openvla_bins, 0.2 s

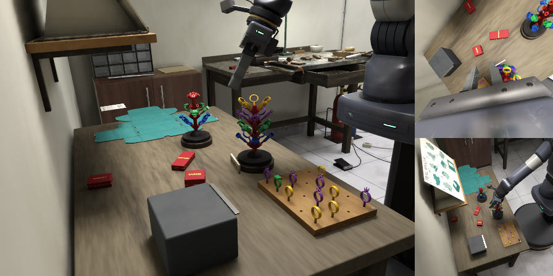R 58 -118 671, -41 88 24, 6 -24 97, 27. Base. Camera 1151, -6 -93 -36

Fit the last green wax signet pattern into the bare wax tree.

147 152 103 137 98 139 63 128 128 128
